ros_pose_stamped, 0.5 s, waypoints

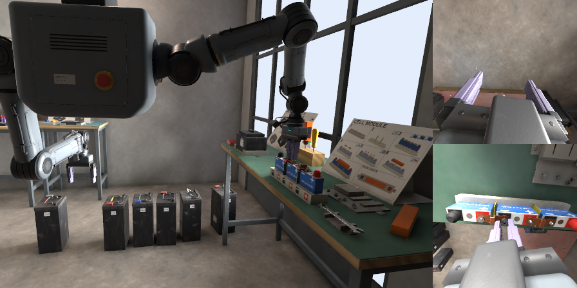R 227 -672 942, 0 0 -100, -92 -40 0, 16. L 454 259 751, 0 0 -100, 0 -100 0, 94. Base. Camera -770 -295 1175, 98 -7 -19, -6 -100 3
right_pose: {position: {x: 0.2269, y: -0.6718, z: 0.9423}, orientation: {x: 0.836, y: -0.548, z: -0.001, w: 0.002}}
right_gripper: {position: 0.0160}
left_pose: {position: {x: 0.4544, y: 0.2587, z: 0.7512}, orientation: {x: 1.000, y: 0.000, z: 0.000, w: 0.000}}
left_gripper: {position: 0.0940}
base: {forward: 0.0000, left: 0.0000, turn_left: 0.000}

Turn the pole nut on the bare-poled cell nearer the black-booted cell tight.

right_pose: {position: {x: 0.2225, y: -0.6785, z: 0.9425}, orientation: {x: 1.000, y: 0.008, z: -0.002, w: -0.001}}
left_pose: {position: {x: 0.4541, y: 0.2587, z: 0.7511}, orientation: {x: 1.000, y: 0.000, z: 0.000, w: 0.000}}
base: {forward: -0.0001, left: 0.0000, turn_left: 0.000}
